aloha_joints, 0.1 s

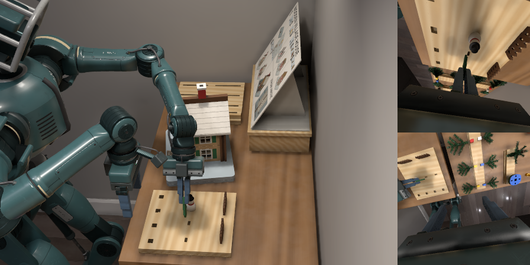R joints 117 62 -93 100 -73 108 -139, 423 -323 328, 0 0 -100, 0 -100 0, 84. L joints 88 10 -101 76 -77 55 -28, 494 -91 106, 0 -43 -90, 100 1 0, 5. Torso joints 391. Base. Camera 739 -1220 1202, -13 79 -60, 99 12 -6
[1.537, 0.169, -1.758, 1.331, -1.352, 0.968, -0.480, 0.05, 2.039, 1.082, -1.621, 1.754, -1.280, 1.884, -2.429, 0.76, 0.391, 0.000, 0.000, 0.000]

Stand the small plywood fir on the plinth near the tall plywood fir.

[1.597, 0.280, -1.781, 1.576, -1.405, 0.938, -0.321, 0.00, 2.038, 1.082, -1.621, 1.753, -1.280, 1.884, -2.429, 0.76, 0.391, 0.000, 0.000, 0.000]
